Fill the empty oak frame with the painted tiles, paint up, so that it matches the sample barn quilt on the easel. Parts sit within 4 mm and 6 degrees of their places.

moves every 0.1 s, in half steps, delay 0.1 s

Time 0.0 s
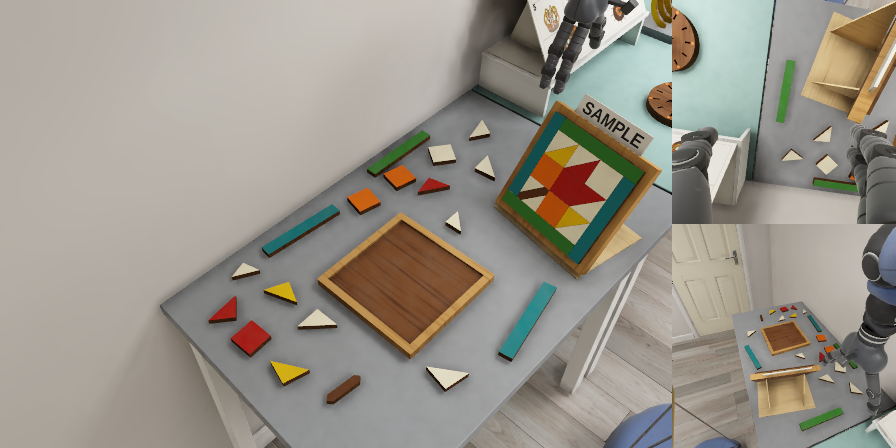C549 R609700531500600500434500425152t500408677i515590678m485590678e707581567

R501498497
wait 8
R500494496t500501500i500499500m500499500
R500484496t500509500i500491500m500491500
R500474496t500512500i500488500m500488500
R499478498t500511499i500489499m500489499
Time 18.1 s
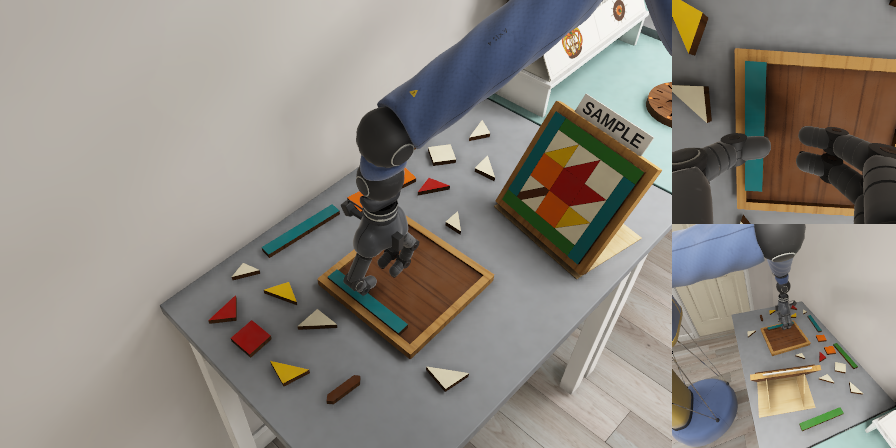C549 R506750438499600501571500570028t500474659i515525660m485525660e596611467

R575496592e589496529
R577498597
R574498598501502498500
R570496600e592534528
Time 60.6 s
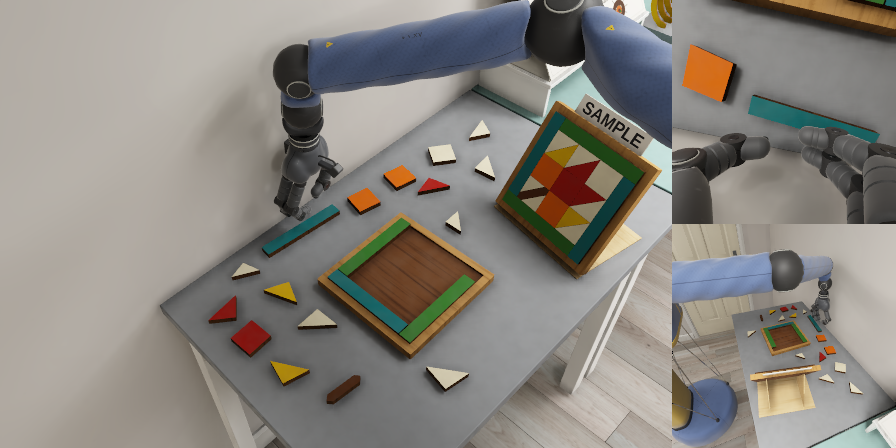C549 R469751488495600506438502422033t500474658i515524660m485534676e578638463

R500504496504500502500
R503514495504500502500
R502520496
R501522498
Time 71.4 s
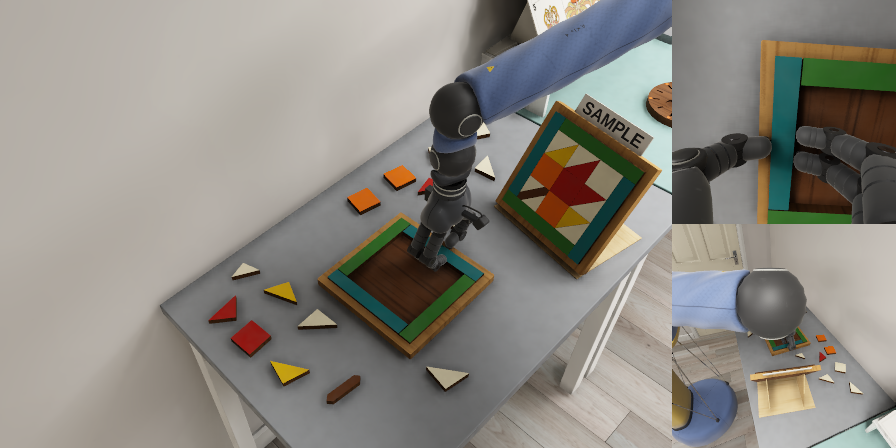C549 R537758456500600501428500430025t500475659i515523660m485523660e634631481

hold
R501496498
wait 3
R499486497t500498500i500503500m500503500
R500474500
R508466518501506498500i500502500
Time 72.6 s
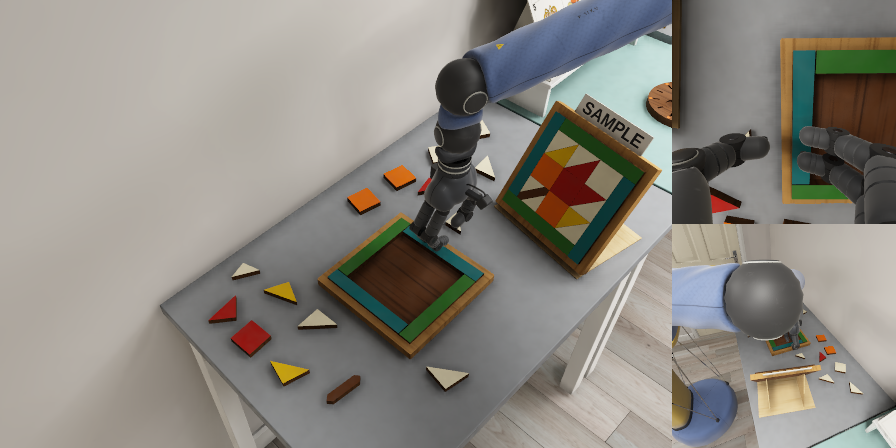C549 R540750465500600501422501437030t500473659i515525660m485526660e641627481

R534496612501534498500
R537496616501534498500
R541496616503534499500
R551500610503534499500e534510500
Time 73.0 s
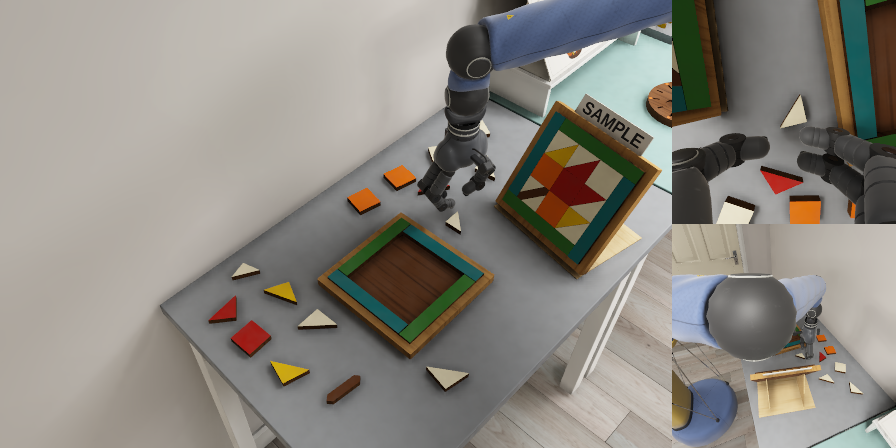C549 R548750489501600500409501458030t500473659i515525660m485526660e650629481

R559504603503534499500e534512500
R560510586503530499500e534518500
R557516566503526499500e532516499
R545514543502518501500
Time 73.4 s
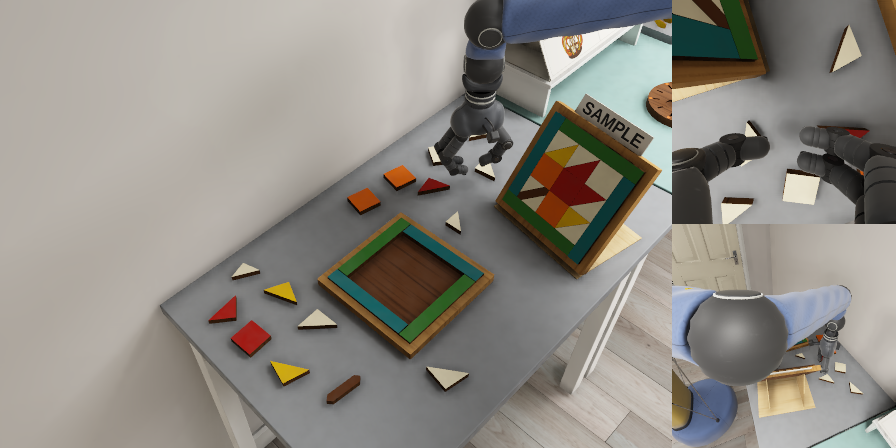C549 R560751512501600500402501482030t500473659i515525660m485526660e658631481

R532506525502512501500
R518502510
hold
R499496497501500498500
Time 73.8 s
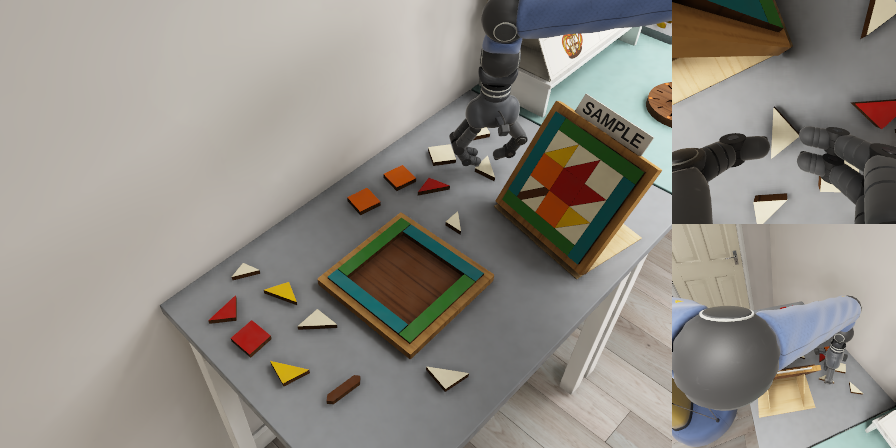C549 R568754520500600500400500492030t500473659i515525660m485526660e664633481

hold
R499498497
R500508496
R500518496502500501500
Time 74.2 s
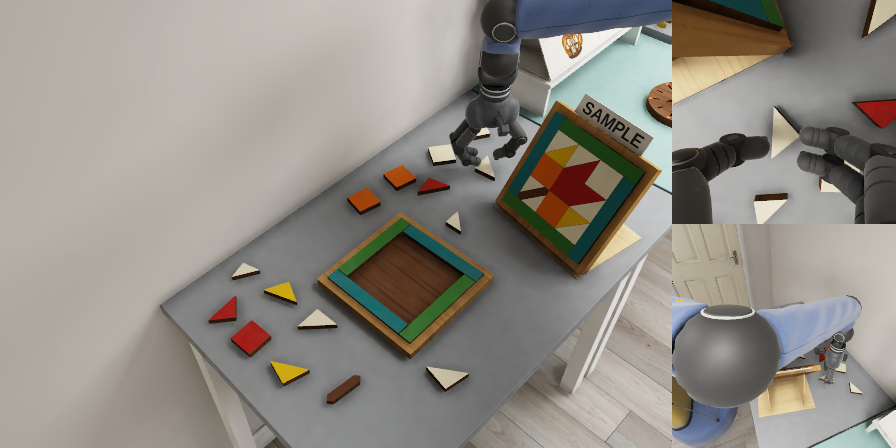C549 R568754520501600500400501492030t500473659i515525660m485526660e663633481

R500522496
R502522496
R502516496
R499508497
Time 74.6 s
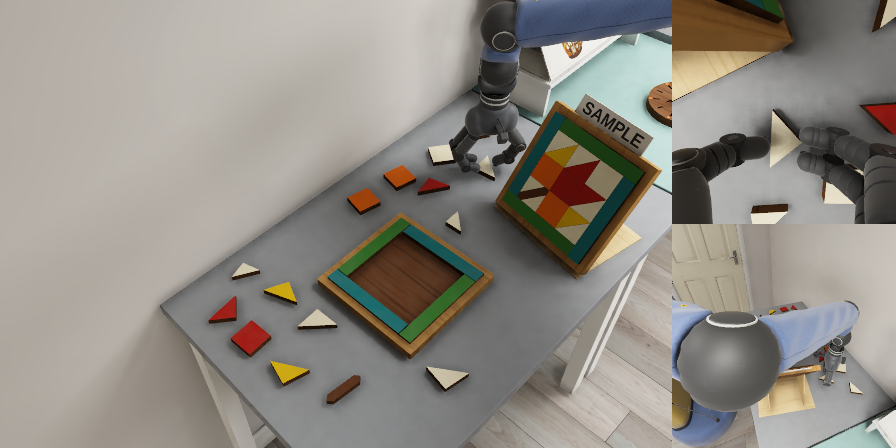C549 R568759519501600501400501492030t500473659i515525660m485526660e663636481

R499502497
hold
hold
Rt500505500i500496500m500495500
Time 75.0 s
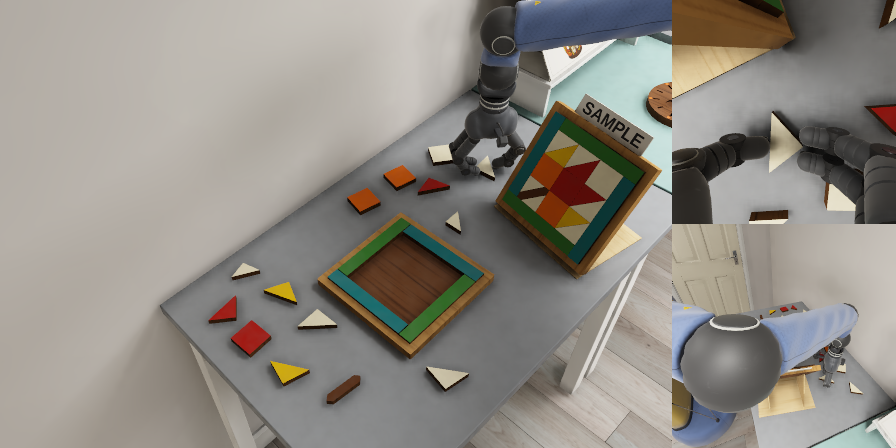C549 R568761519501600501400501492030t500473659i515525660m485526660e663636481

Rt500506500i500495500
Ri500495500m500495500
Rt500503500i500495500m500495500
Rt500498499i500499499m500499499
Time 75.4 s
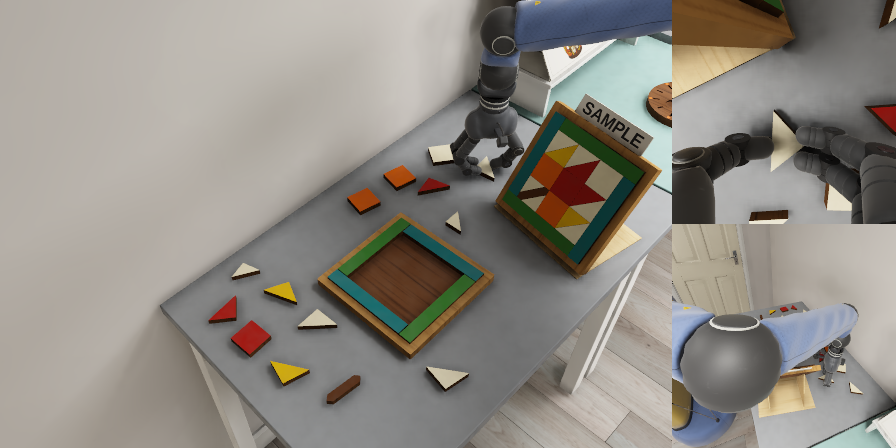C549 R568761519501600501400501492021t500478659i515521660m485522661e663636481

Rt500500498i500498498m500498498
Rt500502498m500498498
hold
Rt500504499i500498500m500498500
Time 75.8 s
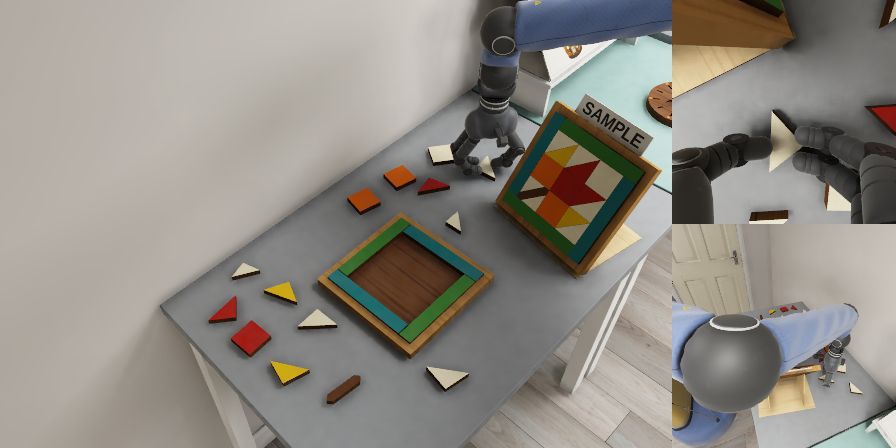C549 R568761519501600501400501492021t500477658i515520659m485520660e663637481

hold
Rm500497499
Ri500497499
R499488497
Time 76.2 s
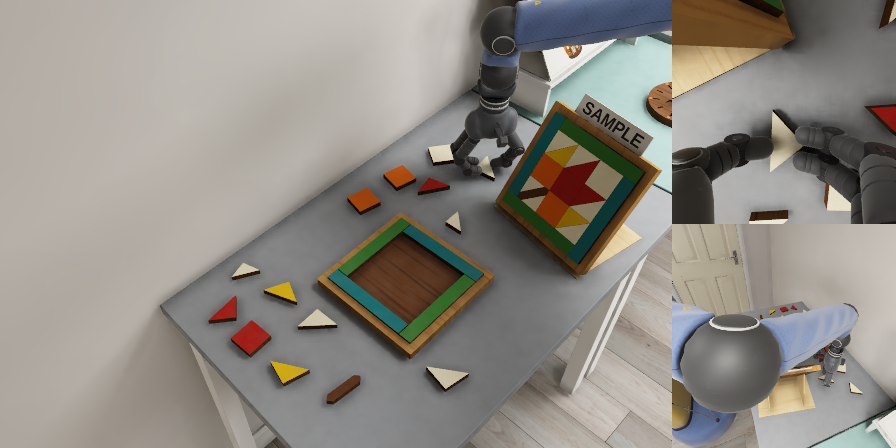C549 R568761519501600501400501492021t500477658i515521660m485521660e663636481

R498476495
R485466482
R471460466e479480500
R453458449500502500500
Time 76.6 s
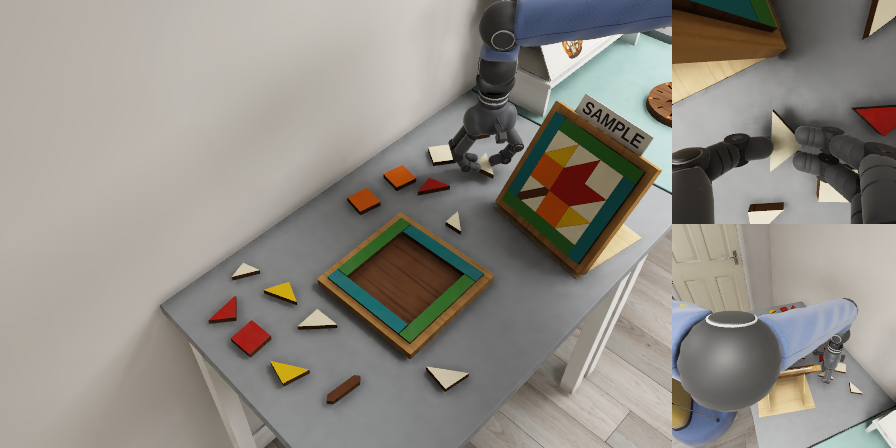C549 R566756517500600501400501492021t500477659i515521660m485521660e663635481

R438460434
R428474424498502499500
R423490416498502499500e435500503
R419498414500504500500e425490500
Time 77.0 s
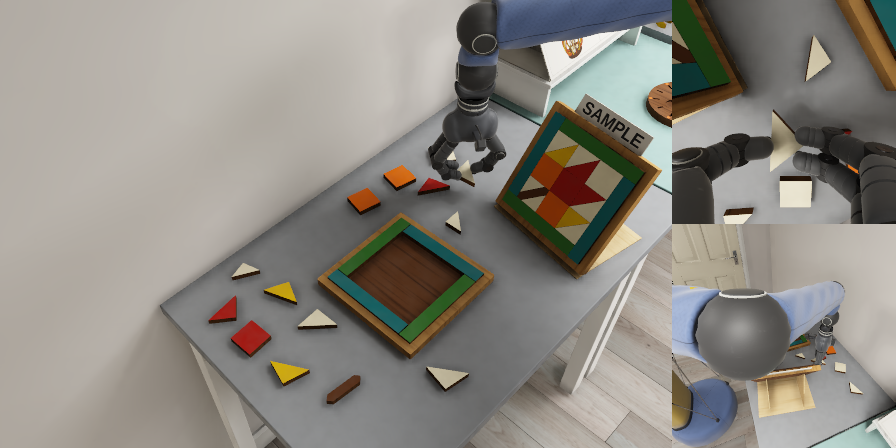C549 R552750502501600501400501494021t500477659i515521660m485521660e655631481

R417498411e416472495
R418496412500502500500e417480493
R420496413499502502500e421500493
R424498415497504501500e424508493
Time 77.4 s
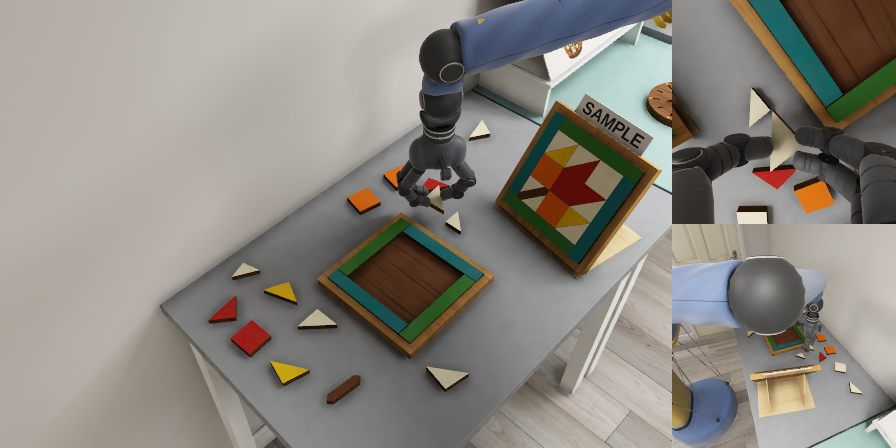C549 R534750484501600502400501496021t500477659i515521660m485521660e637626480

R422498414e417508489
R421498415499502502500e416512486
R418496412499502502500e414512482
R418498412499502502500e411512479
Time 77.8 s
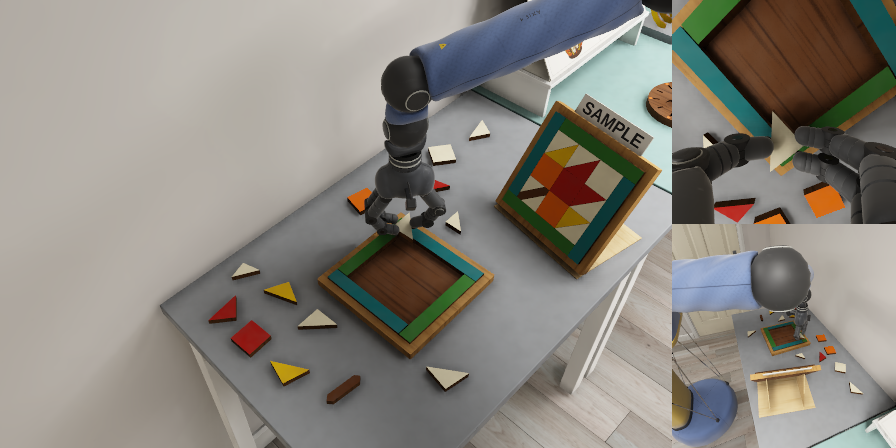C549 R516750465501600501400501499021t500477659i515521660m485521660e619627478

R423502416500502500500e417512477
R431510426499502502500e424516476
R443516437499502502500
R459512455
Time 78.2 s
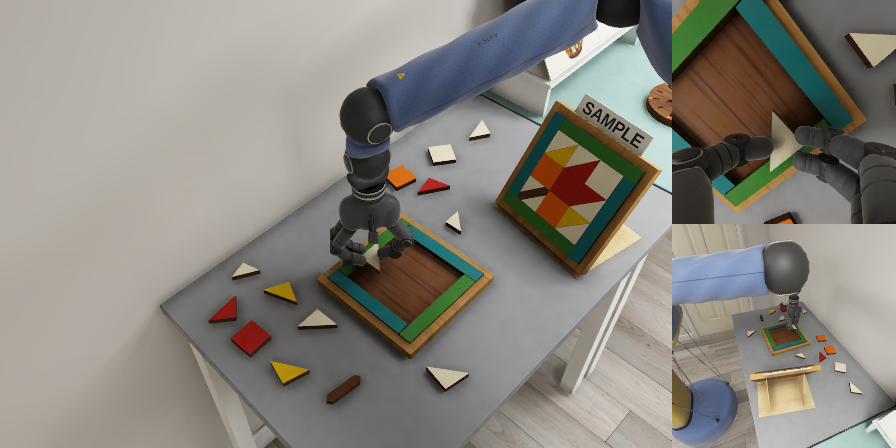C549 R500752448501600500400501500021t500477659i515521660m485521660e600629472

R473508469
R486502483
hold
hold
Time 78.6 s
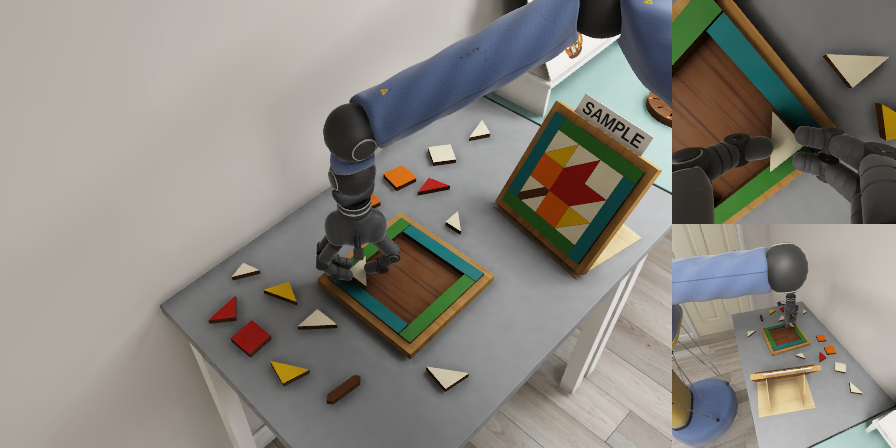C549 R494754442500600500400500501021t500477659i515521660m485521660e593631470

hold
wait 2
R501500498
hold
hold
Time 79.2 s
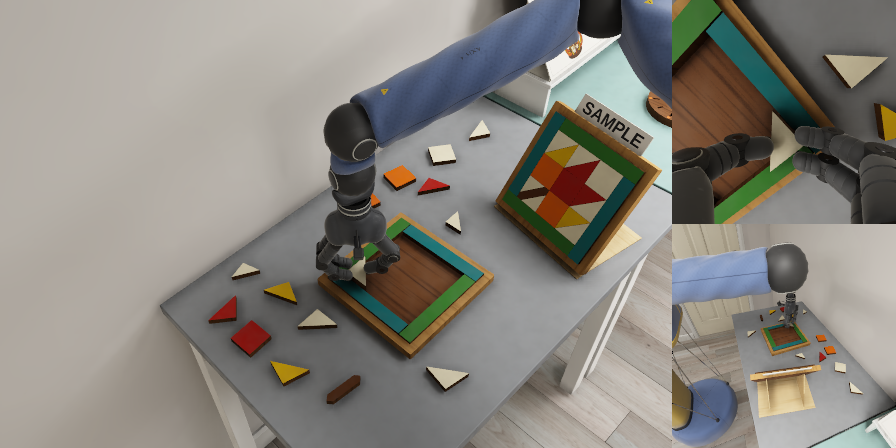C549 R494754442500600500400500500021t500477659i515521660m485521660e593632470

hold
R501498498503502499500
R501502498503504499500
R502506496
R502508496
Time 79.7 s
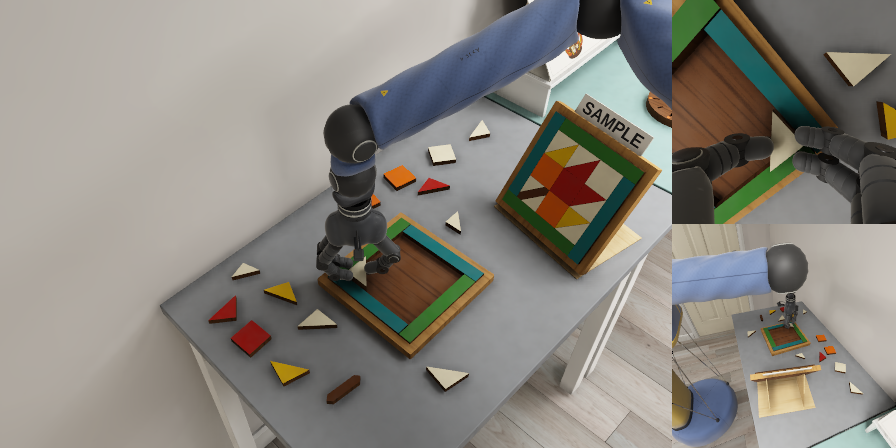C549 R495755443500600501400500502021t500477659i515521660m485521660e592632470

R501508498
R499506497
R497502496
R496500495
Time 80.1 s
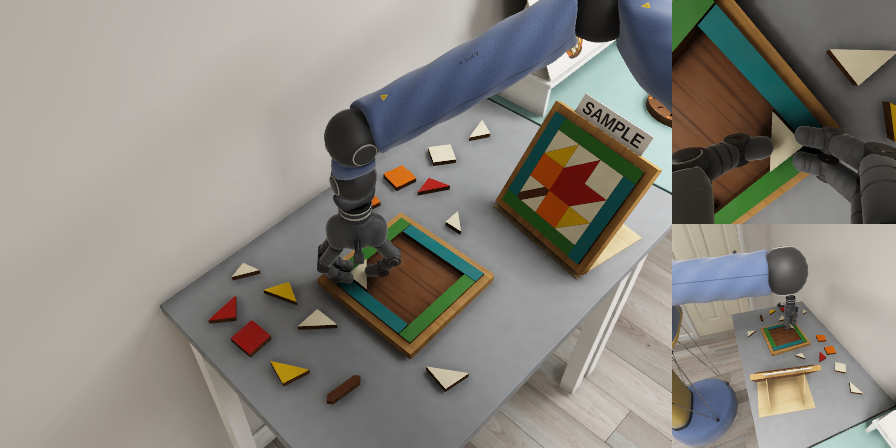C549 R495757443500600501400500502021t500477659i515521660m485521660e592633470

R497498496
hold
hold
Rt500503499m500497499
Rt500501500i500499500m500499500
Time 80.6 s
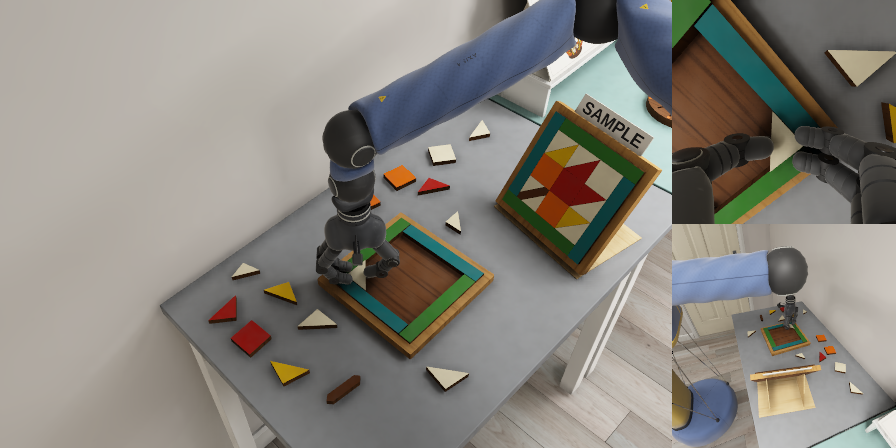C549 R494757443500600501400500502021t500477659i515521660m485521660e592634470

Rt500499500i500501500m500501500
Rt500498500i500503500m500503500
Rt500497500
Ri500503500m500503500
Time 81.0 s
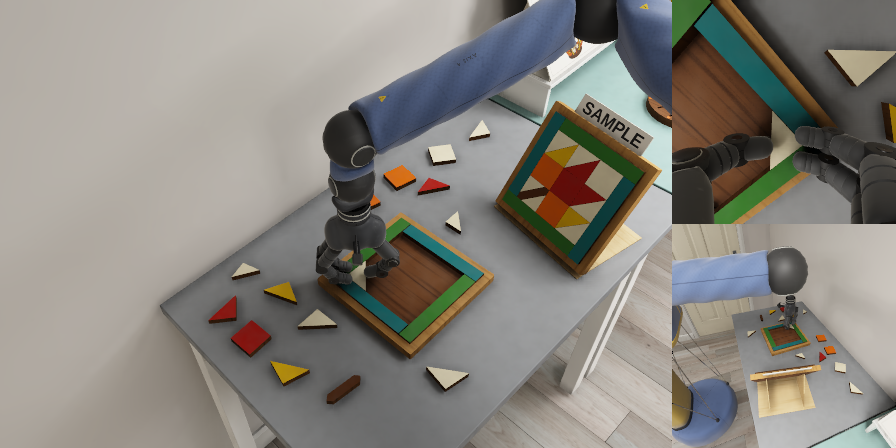C549 R494757443500600501400500502022t500476659i515521660m485521660e592634470

hold
hold
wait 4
R499486497t500499500i500501500m500502500
R498474495500498500500
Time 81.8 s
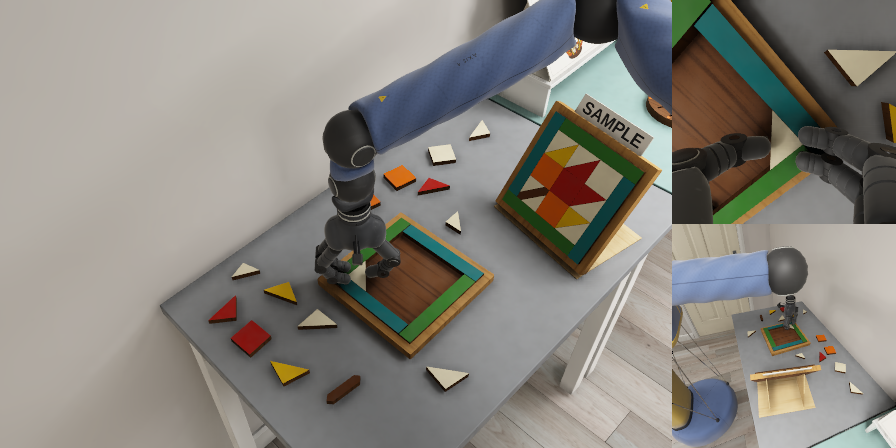C549 R494757443500600501400500502028t500474659i515524660m485524660e592634470

R490466481500488500500i500501500m500501500e485468490
R478464465500476500500e465442476
R465472447500462500500e449450468
R456486430500450500500e439472462
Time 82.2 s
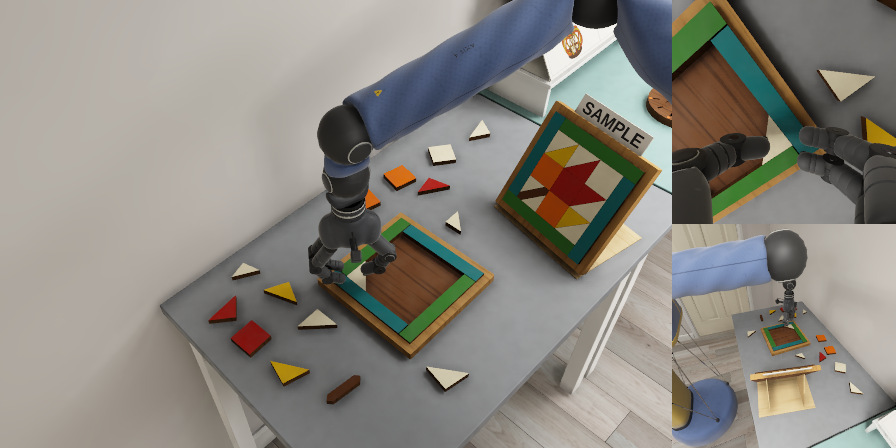C549 R491750438500600501401500489029t500473659i515525660m485526660e588626467

R448494421500442500500e432484458
R446496416500436500500
R443498412500434500500
R443498409499434502500
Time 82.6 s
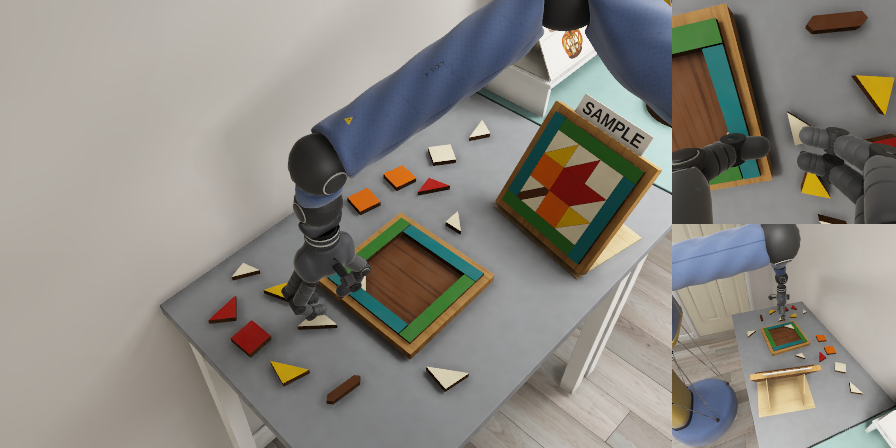C549 R479750420500600501416501446030t500473659i515525660m485526660e574620458

R444500407497434501500e431508451
R445506413500436500500e431508446
R451514423500444500500e438506447
R459518434499454502500e446508452
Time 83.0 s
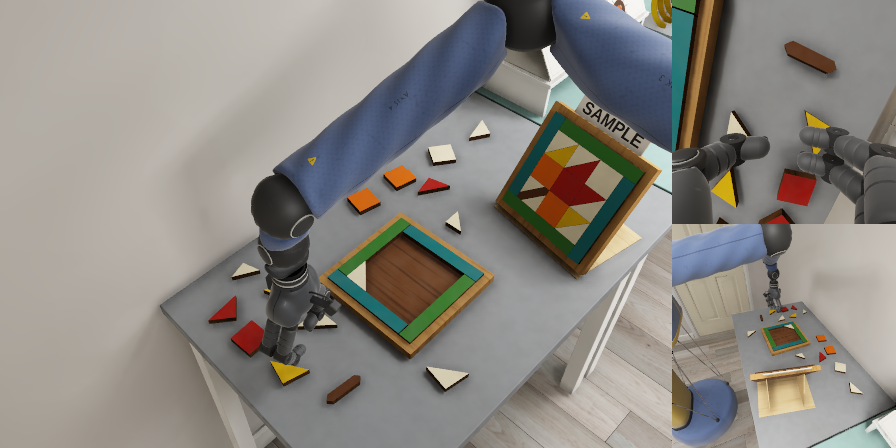C549 R467751401500600501452501412030t500473659i515525660m485526660e558620446

R471514452499466502500
R483508468499478502500
R491502484499488502500
hold
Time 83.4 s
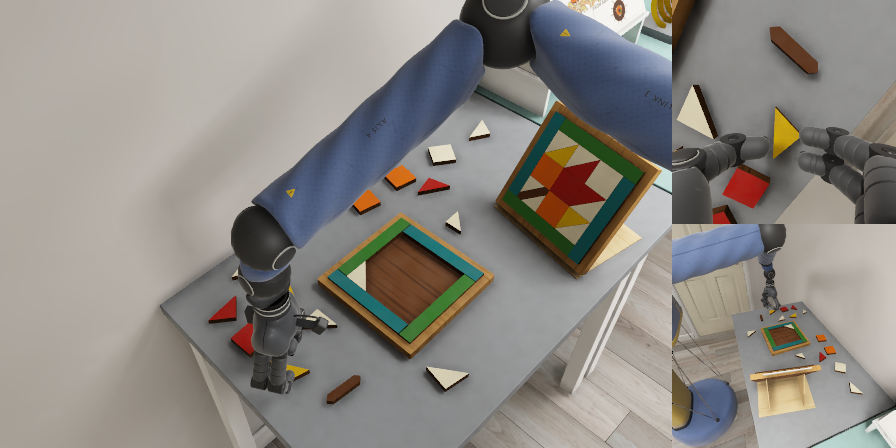C549 R461754392500600500474500404030t500473659i515525660m485526660e549620437

R499498497
hold
R500500496
R502510496
R504520497503502499500
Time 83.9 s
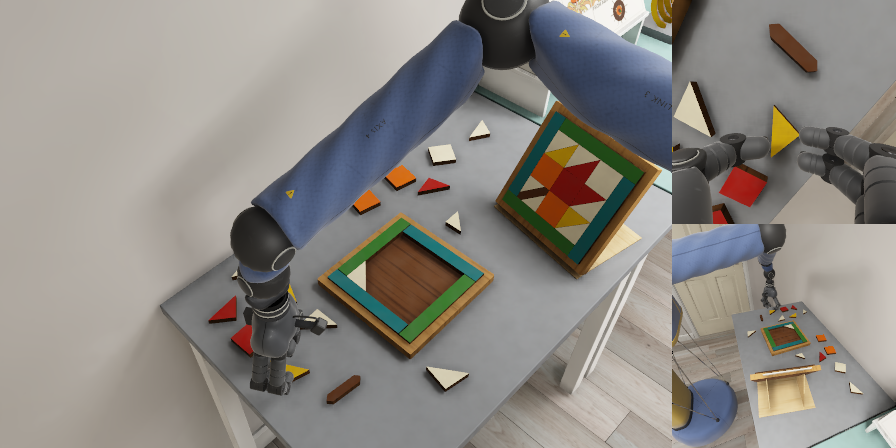C549 R461755392499600500474500403030t500473659i515525660m485526660e549620437

R503522499
R501520498
R499516497
R500510496
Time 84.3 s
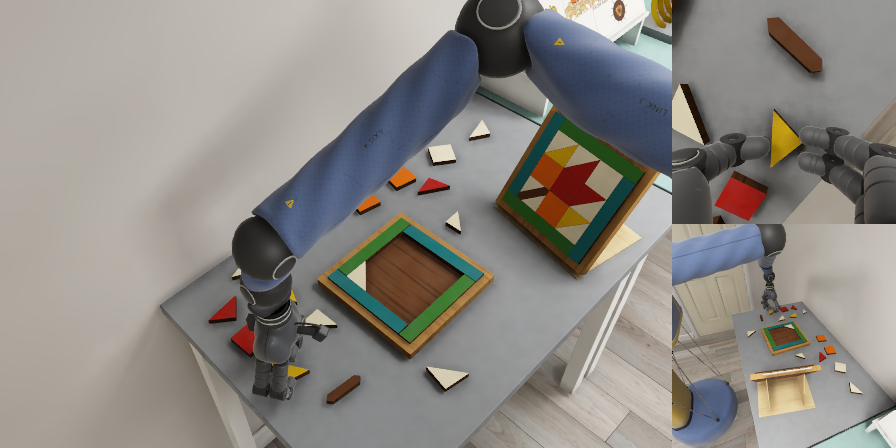C549 R461760392500600501473501404030t500473659i515525660m485526660e548624437

R500504496
hold
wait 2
Rt500506500i500495500m500495500
hold
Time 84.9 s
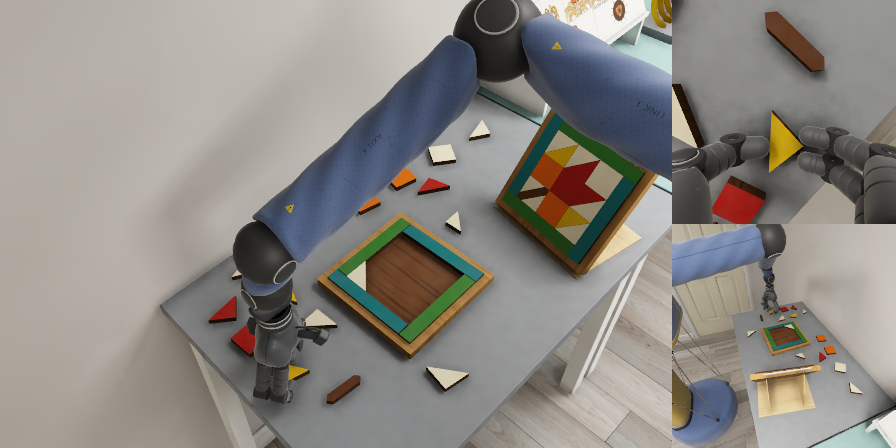C549 R461761392500600501473501404030t500473659i515525660m485526660e547625437

Ri500495500m500495500
Rt500503500i500495500m500494500
Rt500499499i500499499m500499499
Rt500501498i500498498m500498498
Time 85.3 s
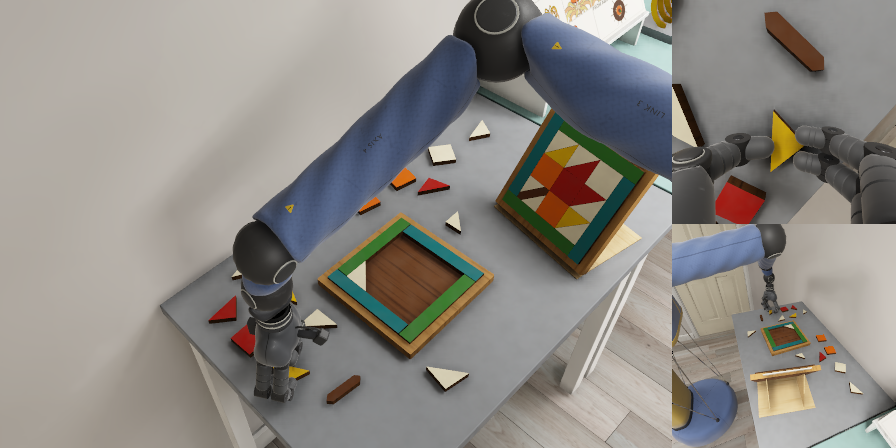C549 R461761392500600501473501404021t500478660i515521661m485521661e547625437

Rt500502497i500498498m500498498
Rt500504498i500497499m500497499
hold
hold
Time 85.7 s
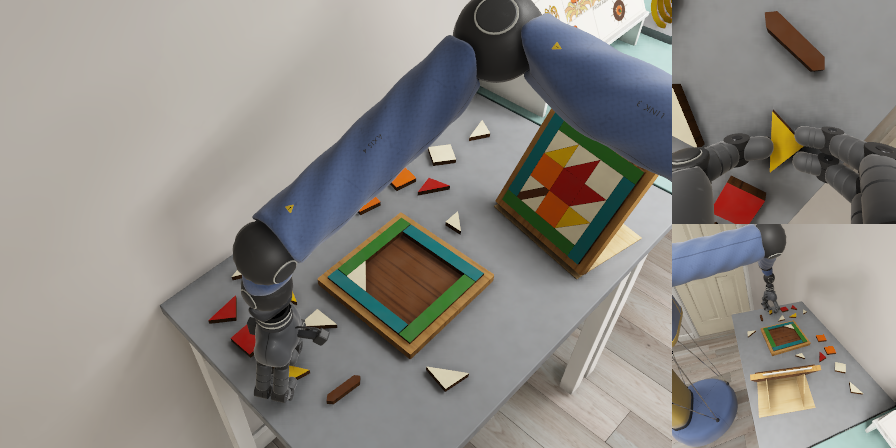C549 R461761392500600501473501404021t500477658i515520660m485521660e547625437

R501488498
R502478501500498500500
R510468510500486500500
R523462524500472500500e523460513
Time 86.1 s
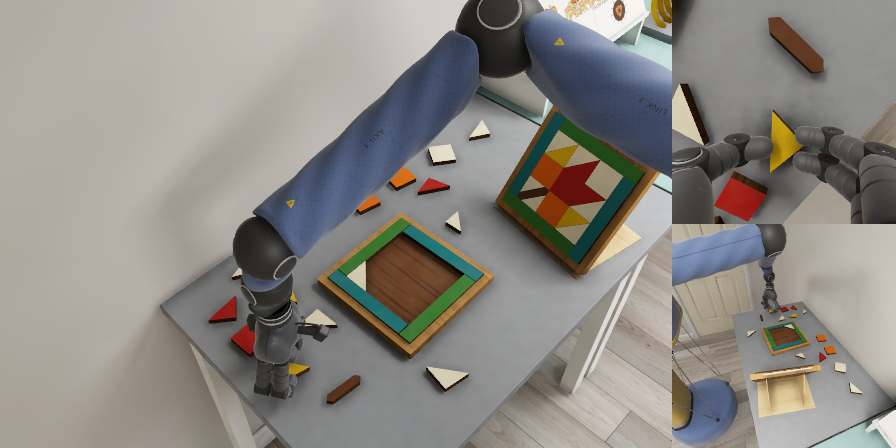C549 R462759392500600501475501403021t500477658i515521660m485521660e548624437

R534458542500456500500e539448524
R545462552500444500500e546448528
R552476563500434500500e552454531
R555490569500426500500e553460532
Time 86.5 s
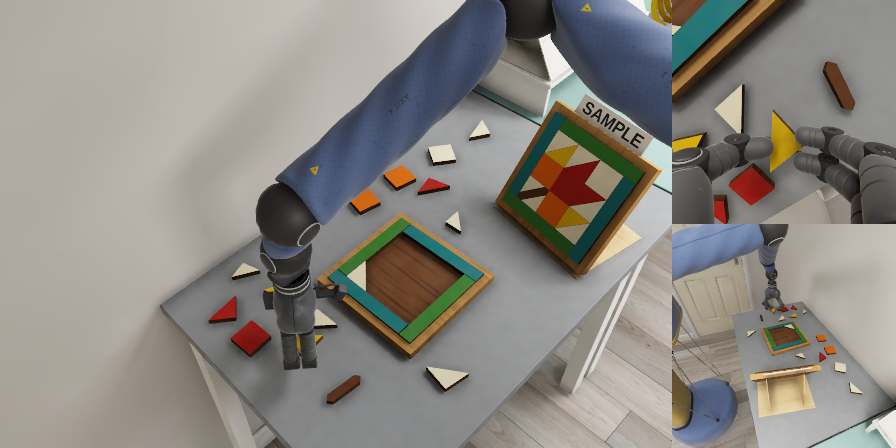C549 R470751403499600501512501401021t500477658i515521660m485521660e556613442

R560498569498424499500e553468532
R562498570498424499500e554468530
R558496569500426500500e551466523
R560496570500424500500e548466520
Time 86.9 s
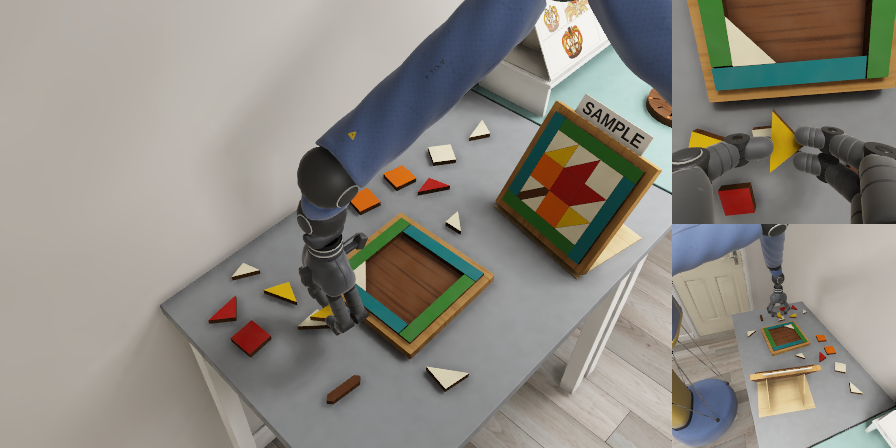C549 R483751419499600500565501424021t500477658i515520660m485521660e569603449

R559498571500424500500e547470519
R556502568500426500500e544480520
R550510559500434500500e546508532
R541516550502446501500e549536543
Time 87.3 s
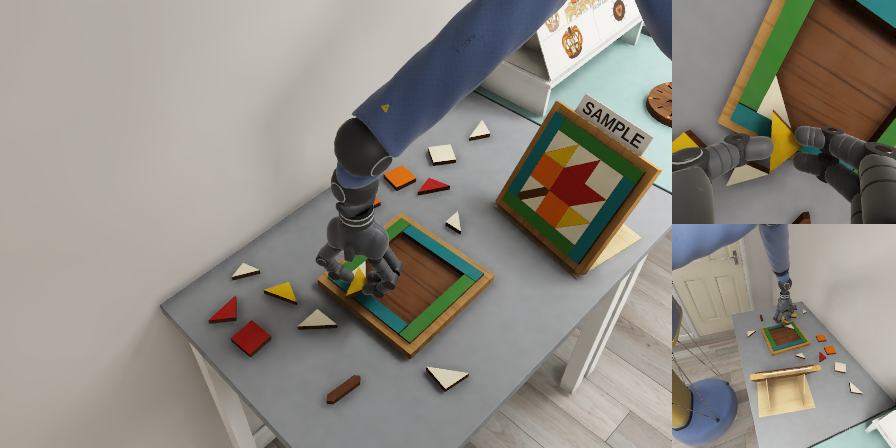C549 R496751435499600499596501471021t500477658i515520660m485521660e580596453

R531516535502462501500e541546541
R521508523500474500500e531540531
R509500509501486498500e514524517
Re502512505
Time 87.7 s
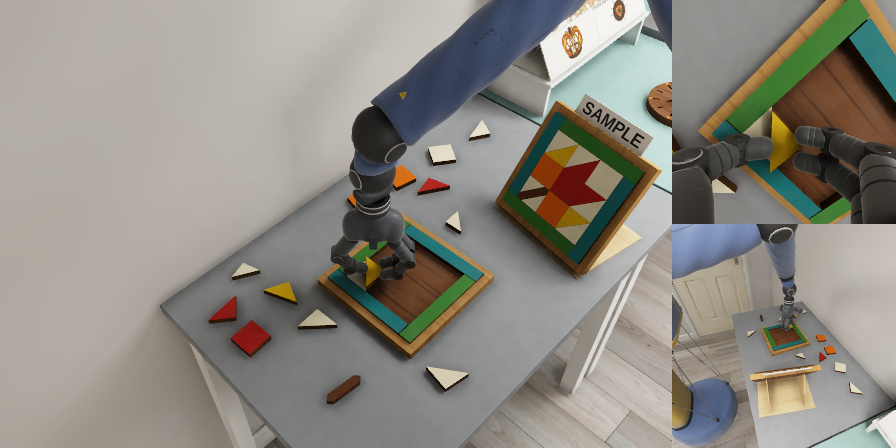C549 R502754443499600499600501498021t500477658i515520660m485521660e590603461

hold
hold
R499500497503500499500e500512504
R498502499504500500500e499522506
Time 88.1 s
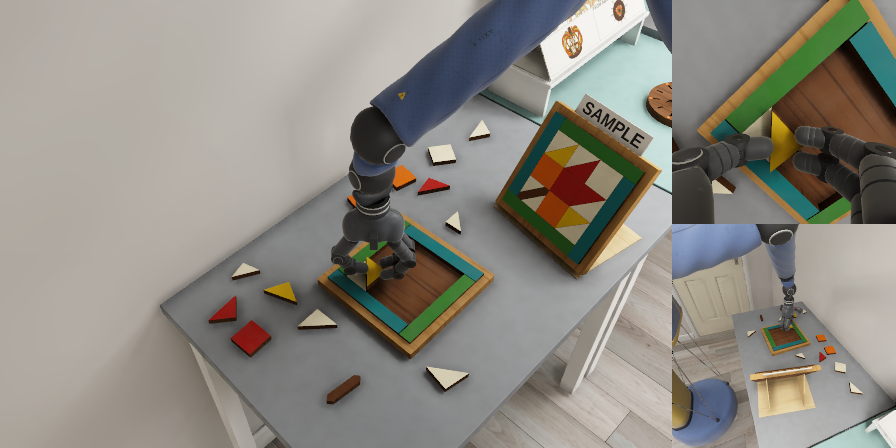C549 R502754442500600500600500498021t500477658i515520660m485521660e590604462

R498506499e501528510
R499508497e503528511
R497508496e502534513
R499506497e505532512
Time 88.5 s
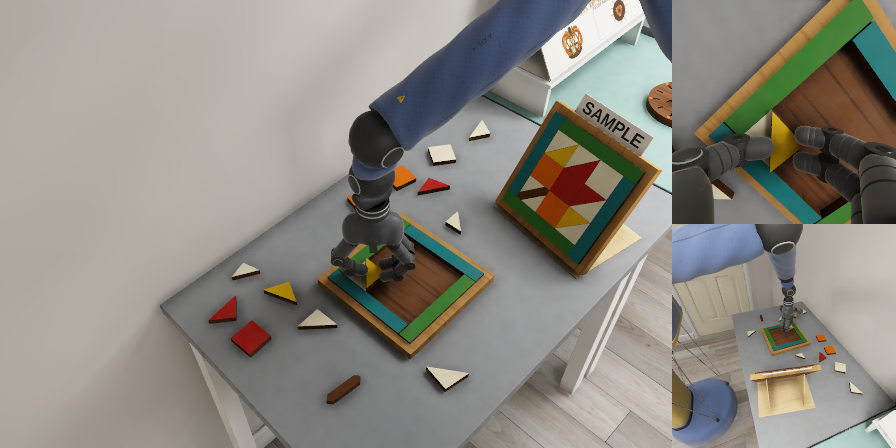C549 R502756442499600501600501498021t500477658i515520660m485521660e590608464

R499502497e506526510
R497500496e504526509
Re503516506
hold
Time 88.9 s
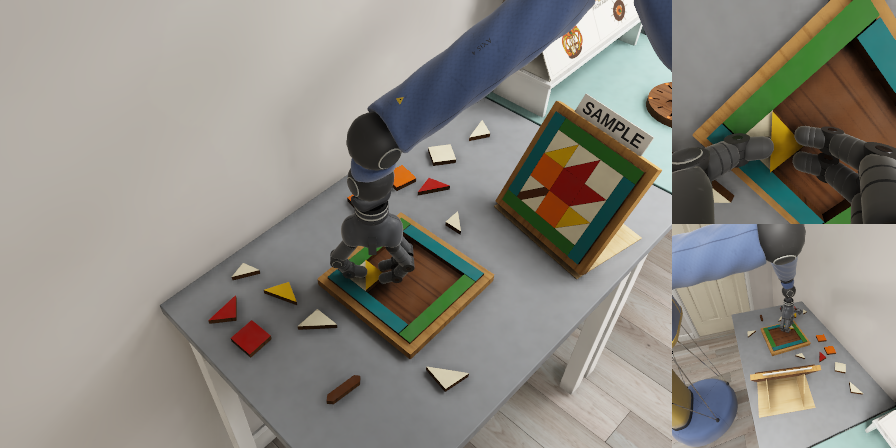C549 R501757442499600501600501498021t500477658i515521660m485521660e592613466

hold
Rt500502499i500498499m500498499
Rt500499500i500499500m500499500
Rt500498500i500502500m500502500
Rt500497500i500503500m500503500
hold
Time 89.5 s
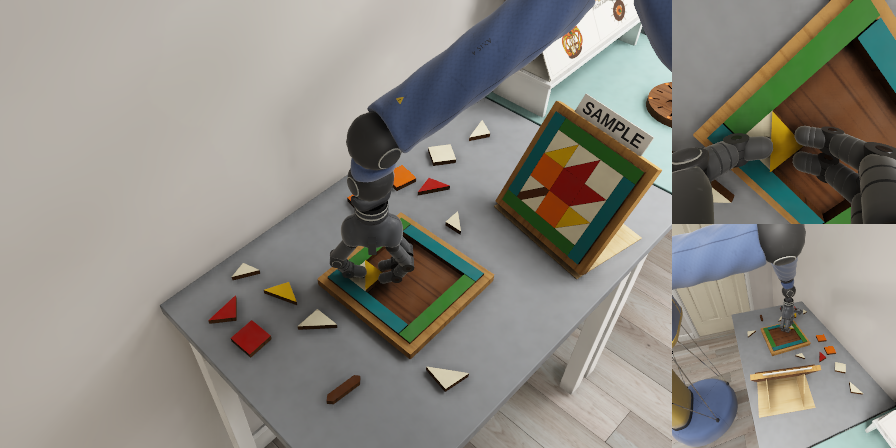C549 R501757442499600501600501498023t500476658i515521660m485521661e592614466

Ri500502500m500502500
hold
hold
hold
R501496498
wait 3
R499486497
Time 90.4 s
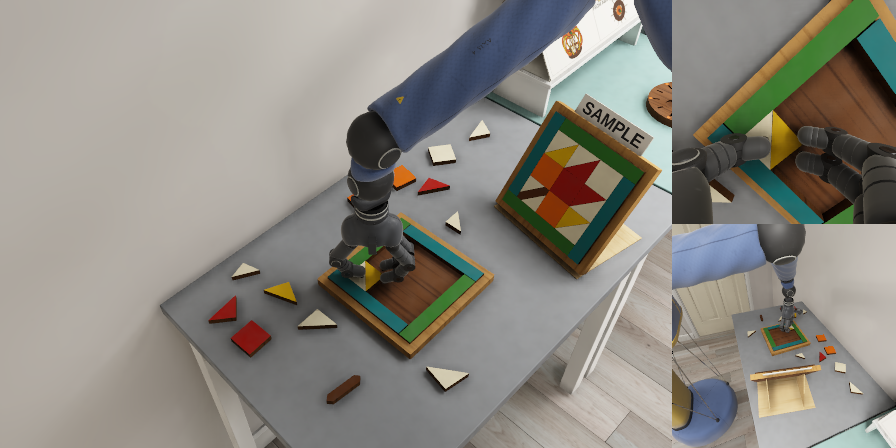C549 R501757443499600501600501498027t500474658i515524660m485524661e592614466

R498476495
R495466479502508501500
R491464458500516500500
R485474437500526500500
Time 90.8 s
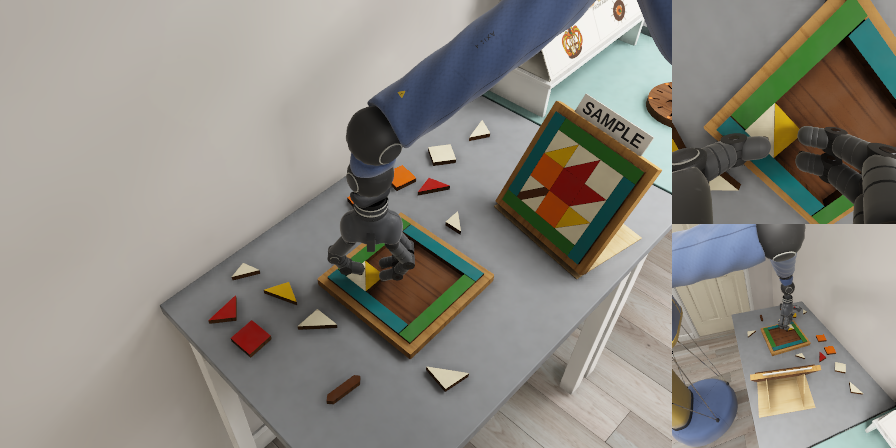C549 R501752440499600502600501494027t500474658i515524660m485524661e592611465

R481490423501534498500
R477498410501538498500
R474500399498542499500e445520476
R475498397498544499500
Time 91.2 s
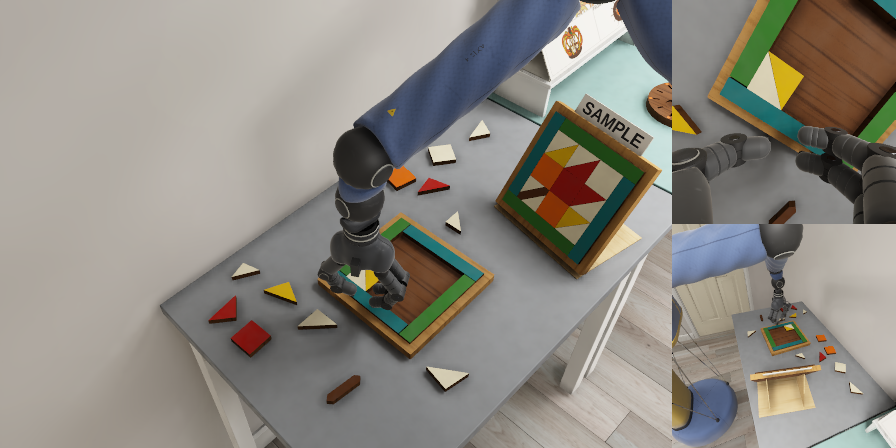C549 R496750422500600502595501468027t500474658i515524660m485524661e585613462

R474498397500544500500
R475502395500544500500
R475506400500542500500
R478514411498538499500e443530466
